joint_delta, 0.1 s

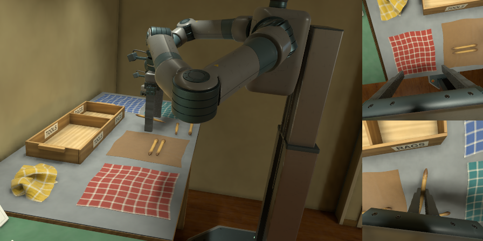R joints 83 39 -114 109 74 -66 92, 533 -204 54, 0 0 -100, -30 -95 0, 14. L joints 58 62 -56 137 83 -104 70, 419 307 229, 0 0 -100, 0 -100 0, 128. Torso joints 802. Base. Camera 233 1319 604, 9 -94 -34, -99 -13 10

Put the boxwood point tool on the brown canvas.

R515474488519502500418487 L501500500500501500500500 B500500500
